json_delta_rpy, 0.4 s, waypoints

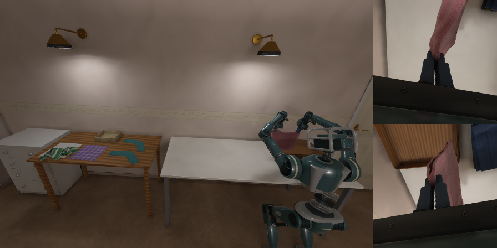R 523 -114 1127, 30 0 -95, -95 -1 -30, 5. L 525 121 1122, 29 0 -96, -96 -1 -29, 5. Base. Camera -945 1000 1790, 92 3 -40, 4 -100 3

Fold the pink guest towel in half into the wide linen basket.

{"right": {"position": {"x": -0.2, "y": 0.7, "z": 0.1}, "rotation": {"roll": 0.0, "pitch": -0.3, "yaw": 0.0}, "grip": 0.00}, "left": {"position": {"x": -0.1, "y": 0.5, "z": 0.2}, "rotation": {"roll": 0.0, "pitch": -0.3, "yaw": -0.1}, "grip": 0.00}, "base": {"forward": 11.7, "left": -49.7, "turn_left": -0.1}}
